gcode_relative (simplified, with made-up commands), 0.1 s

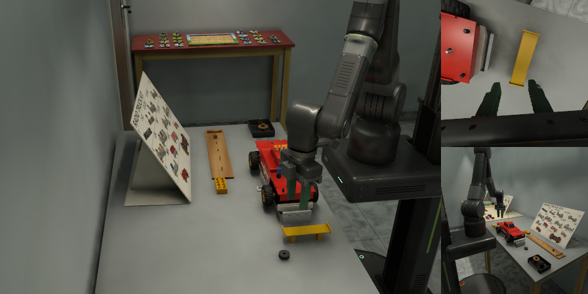R 359 240 121, 0 -1 -100, -34 94 -1, 42. Base. Camera 673 1165 776, -11 -88 -47, -99 13 0

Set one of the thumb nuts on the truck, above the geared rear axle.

G91 G1 X10.9 Y17.6 Z-15.7 A0.0 B0.1 C10.4 S42.1
